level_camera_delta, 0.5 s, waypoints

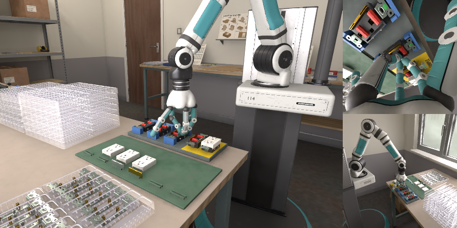R 39 305 765, 3 100 -3, 79 -4 -61, 4, tips 0 -6 145, 112 -37 129, 7 10 147, -7 10 147, -112 -37 129. Base. Camera 1103, 0 30 95, 100 0 0

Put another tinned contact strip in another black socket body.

R500500500500500500511t500493500i499501500m503504500r497504500l500500500 B500500500
